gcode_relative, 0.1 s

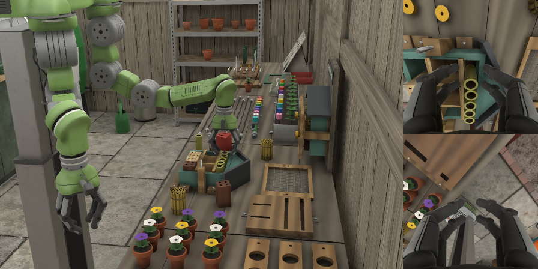R 293 -573 208, 1 1 -100, -71 -70 -1, 20, tips 19 -18 147, 18 18 147, -18 18 146, -18 -18 147. L 525 179 93, 1 -2 -100, 100 0 1, 42, tips 18 29 147, 18 -29 147, -18 -29 146, -18 29 146. Base. Camera 753 -1432 771, -18 92 -35, 98 18 -3

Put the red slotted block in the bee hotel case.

T1 G91 G1 X0.0 Y0.0 Z0.0 A0.0 B0.0 C0.0 S20.1
T2 G91 G1 X0.0 Y0.1 Z3.2 A0.0 B0.0 C0.0 S42.0
